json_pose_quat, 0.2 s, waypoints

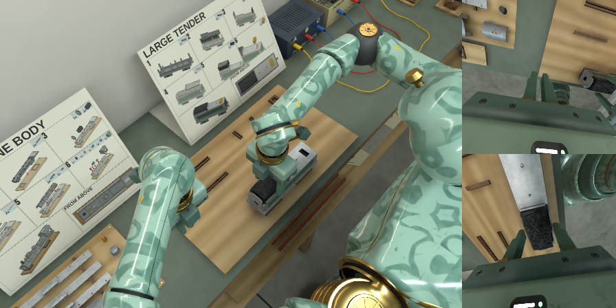R 391 59 99, 0 0 -100, -100 -1 0, 56. L 420 290 179, 0 0 -100, 1 -100 0, 10. Base. Camera 88 438 948, 42 -36 -83, -70 -71 -4
{"right": {"position": [0.391, 0.059, 0.099], "rotation": [0.001, -0.710, 0.704, 0.002], "gripper": 0.056}, "left": {"position": [0.420, 0.290, 0.179], "rotation": [0.001, 1.000, 0.005, -0.002], "gripper": 0.010}, "base": [0.000, 0.000, 0.000]}

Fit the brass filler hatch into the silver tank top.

{"right": {"position": [0.394, 0.052, 0.124], "rotation": [0.000, -0.722, 0.692, 0.002], "gripper": 0.034}}
